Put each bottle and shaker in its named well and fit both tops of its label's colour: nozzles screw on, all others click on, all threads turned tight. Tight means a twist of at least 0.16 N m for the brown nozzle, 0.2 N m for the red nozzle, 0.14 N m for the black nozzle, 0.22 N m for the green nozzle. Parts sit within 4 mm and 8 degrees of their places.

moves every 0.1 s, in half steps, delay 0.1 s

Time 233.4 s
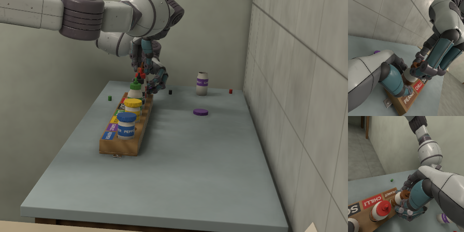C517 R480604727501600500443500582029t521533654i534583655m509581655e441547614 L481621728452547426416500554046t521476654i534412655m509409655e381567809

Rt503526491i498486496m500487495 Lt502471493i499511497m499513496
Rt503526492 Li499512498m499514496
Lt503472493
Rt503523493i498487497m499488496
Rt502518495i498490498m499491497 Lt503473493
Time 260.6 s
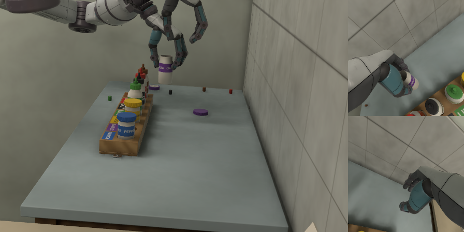C517 R511557629500600500598500482046t521524653i534591654m509591654e426522535 L501589690502600500402502518040t521473653i534413654m509413654e416569789

L459474404
L457474405501502502500
L457474405501504502500
L459476404500504500500e556508421
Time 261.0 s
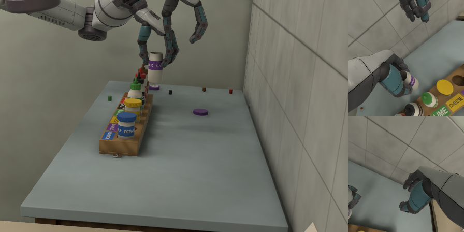C517 R511557629500600500598500482046t521524653i534591654m509591654e426522535 L492584669501600500402501520040t521473653i534413654m509413654e428574775

L458486402
L456496403500504500500
L458518407
L462540414499504503500
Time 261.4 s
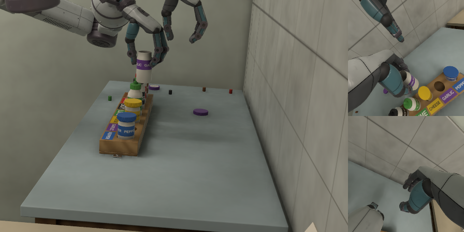C517 R511557629500600500598500482046t521524653i534591654m509591654e426522535 L483580648502600500403502522040t521473653i534413654m509413654e440577757

L469564428e507536449
L477582447500504500500
L485590467
L491588482
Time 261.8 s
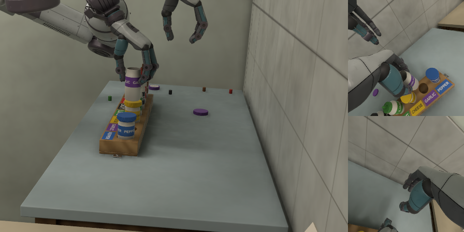C517 R511557629500600500598500482046t521524653i534591654m509591654e426522535 L478590633501600500403501524040t521473653i534413654m509413654e443584745

L495572494
L497554499e482518514
L500528500
hold
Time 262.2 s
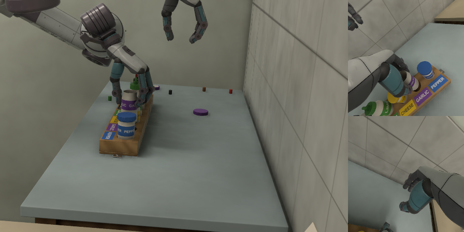C517 R511557629500600500598500482046t521524653i534591654m509591654e426522535 L476608630501600500403501525040t521473653i534413654m509413654e438592746

hold
hold
L500506500500502500500
L502512499502504499500
L502516499
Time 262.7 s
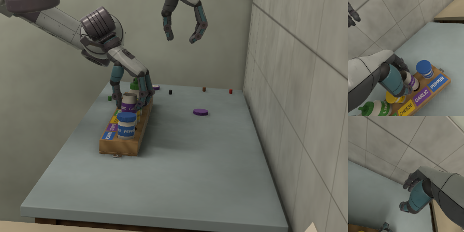C517 R511557629500600500598500482046t521524653i534591654m509591654e426522535 L476610630501600500403501526040t521473653i534413654m509413654e437592746

L500514500
L498514501
L500516500
L500522500
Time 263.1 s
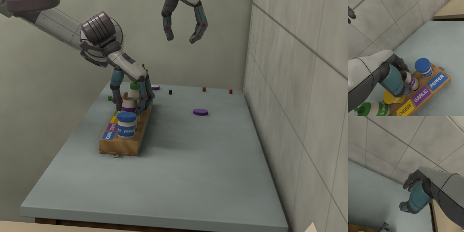C517 R511557629500600500598500482046t521524653i534591654m509591654e426522535 L476613630501600501404501527040t521473653i534413654m509413654e437593747

L500526500
L500526500
L500522500
L500518500
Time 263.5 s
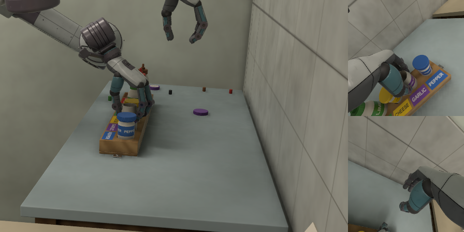C517 R511557629500600500598500482046t521524653i534591654m509591654e426522535 L476618630501600501404501527040t521473653i534413654m509413654e435595747

L500512500
L500506500
hold
hold
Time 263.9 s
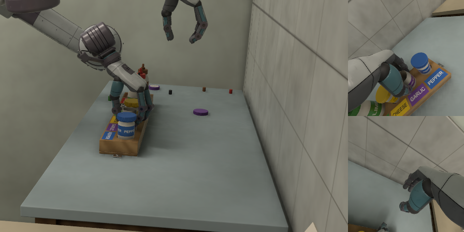C517 R511557629500600500598500482046t521524653i534591654m509591654e426522535 L476621630501600501404501527040t521473653i534413654m509413654e434596748

Lt501489498i499506499m499505499
Lt500496500i500502500m500502500
Lt500501500i500499500m500499500
hold
Lt500501500i500499500m500499500
Li500499500m500499500
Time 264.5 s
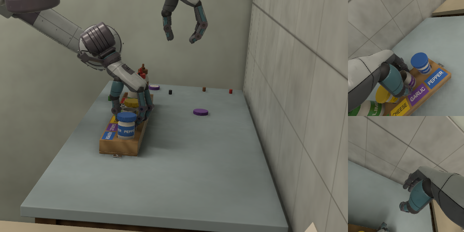C517 R511557629500600500598500482046t521524653i534591654m509591654e426522535 L476621630501600501404501527044t521475653i534411654m509412654e434596748

Lt500503500i500497500m500497500
Lt500504500i500496500m500495500
Lt500503500m500496500
Lt500501500
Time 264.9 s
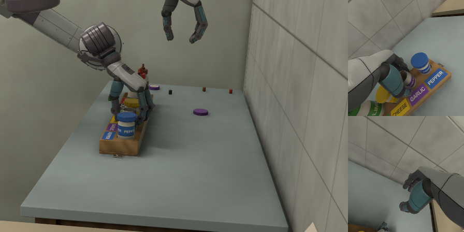C517 R511557629500600500598500482046t521524653i534591654m509591654e426522535 L476621630501600501404501527048t521477653i534409654m509409655e434596748

L500498500m500499500
L500480500t500502500i500498500m500498500
L500458500e516480496
L500432504500498500500i500498500m500498500e524468494
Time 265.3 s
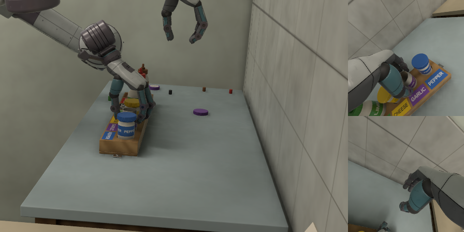C517 R511557629500600500598500482046t521524653i534591654m509591654e426522535 L476618630501600501404501527053t521479653i534406655m509406655e434596748

L500416513e526464498
L504414534500496500500e516462514
L508424559500494500500e506460537
L510438580500494500500e488462563
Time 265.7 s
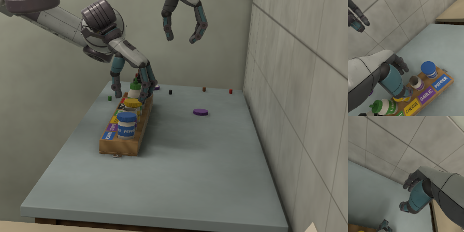C517 R511557629500600500598500482046t521524653i534591654m509591654e426522535 L477601635502600501403502525055t521480653i534405655m509404655e439589748

L510456596500494500500e474466579
L512472604500494500500e460466593
L511486607501494502500e451468596
L513490606500494500500e442464596
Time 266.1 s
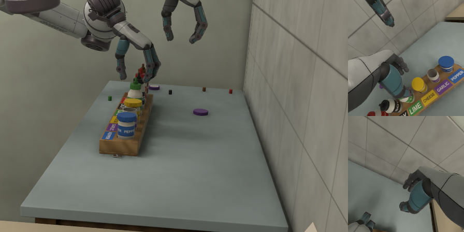C517 R511557629500600500598500482046t521524653i534591654m509591654e426522535 L478593655502600501402502520056t521480653i534405655m509404655e433581765

L512496604500494500500e434460598
L513502606
L514500608500494500500
L511500607500494500500
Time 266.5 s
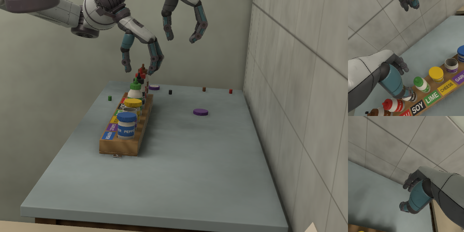C517 R511557629501600500598499482046t521524653i534591654m509591654e426522535 L480592675502600500402502517056t521480653i534405655m509404655e419573785

L513500606500494500500
L513500606
L511500607500496500500
L511500607500494500500
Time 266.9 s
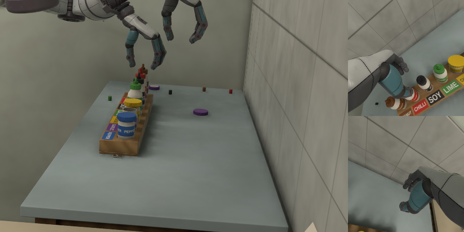C517 R511557629501600500598500482046t521524653i534591654m509591654e426522535 L482592701502600501401502513056t521480653i534405655m509404655e401560802

L511500607500494500500
L513500606500494500500
L514500608500494500500
L513500606500494500500
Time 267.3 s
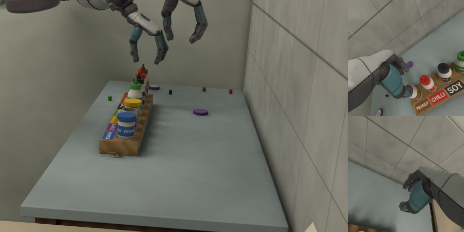C517 R511557629501600500598500482046t521524653i534591654m509591654e426522535 L484592724502600501400502509056t521480653i534405655m509404655e383541813

L513498606499494498500e433412519
L511500607499494498500e437422513
L512498609e446428505
L511502607500496500500
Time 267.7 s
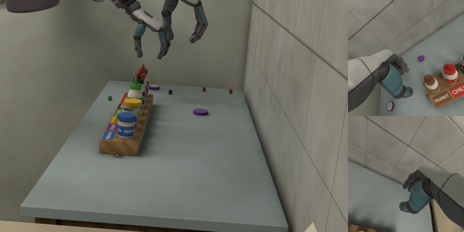C517 R511557629501600500598500482046t521524653i534591654m509591654e426521535 L486592747502600501400502505056t521480653i534405655m509404655e369522817

L513500606500494500500
L513506606500494500500
L513510606502494499500
L512520604502494499500
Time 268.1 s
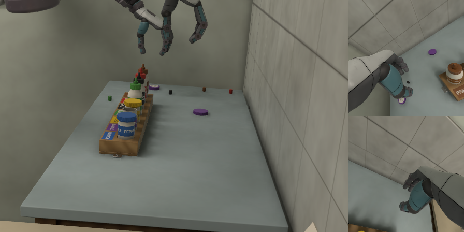C517 R511557629501600500598500482046t521524653i534591654m509591654e426522535 L488593769502600500400502502056t521480653i534405655m509404655e360510817

L510532601500494500500
L511550594500492500500
L509564581500492500500
L506582564502494499500
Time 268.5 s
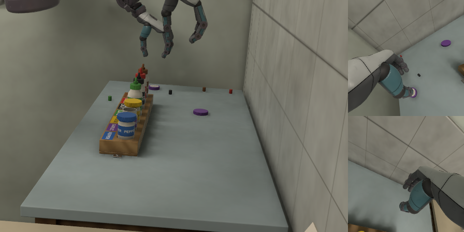C517 R511557629501600500598499482046t521524653i534591654m509591654e426522535 L490599788502600500400502498056t521480653i534405655m509404655e358507816

L505592549502494499500
L505596531
L502590517502496499500
L501572506
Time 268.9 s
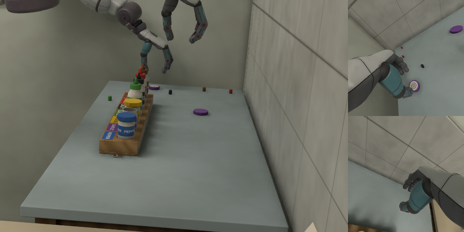C517 R511557629501600500598499482046t521524653i534591654m509591654e426522535 L491621800502600500400502494056t521480653i534405655m509404655e363513817

L499552503
L499528498
L499510498499498498500
L500500500
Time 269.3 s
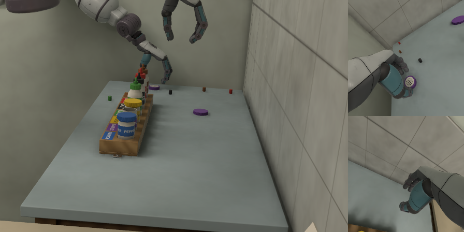C517 R511557629500600500598500482046t521524653i534591654m509591654e426522535 L491630800502600501400502493056t521480653i534405654m509404655e366519817

L500498500500500500500
hold
hold
L500516500
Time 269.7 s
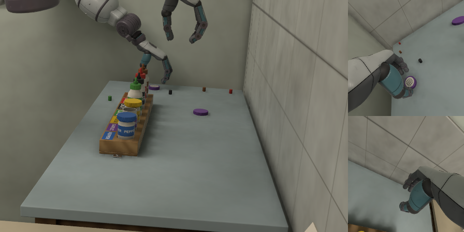C517 R511557629501600500598500482046t521524653i534591654m509591654e426522535 L491630800503600501400503492056t521480653i534405655m509404655e366519817

L500528500500498500500
L500532500
L500522500
L500512500
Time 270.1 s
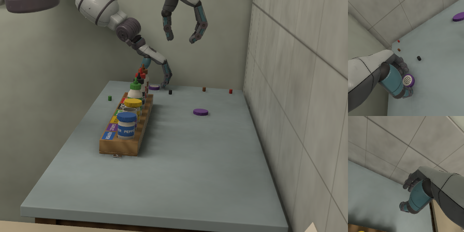C517 R511557629500600500598500482046t521524653i534591654m509591654e426522535 L491635800502600501400503491056t521480653i534405655m509404655e367521817

hold
hold
Lt501497500i500502500m500502500
Lt501494500i500505500m500506500
Lt500490500i500508500m500509500
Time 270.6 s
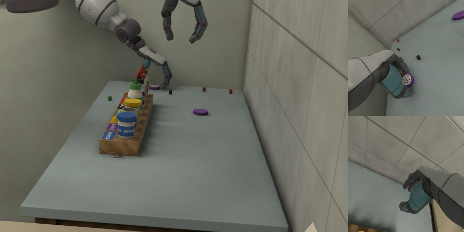C517 R511557629501600500598500482046t521524653i534591654m509591654e426522535 L491636800502600501400502492055t521480653i534405655m509404655e368522817

Lt500489500i500510500m500507500
Lt500496499i499501500m500501499
Lt501494499i499501500m500502499
Lt501490498i499503499m500504498
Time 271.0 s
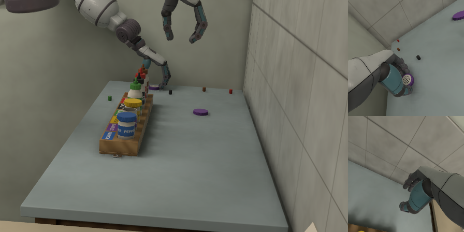C517 R511557629501600500598500482046t521524653i534591654m509591654e426522535 L491636800502600501400502492042t521474654i534412655m509412655e368522817

hold
L500498500t501489498i500506499m500506499
L500480500
L502456499
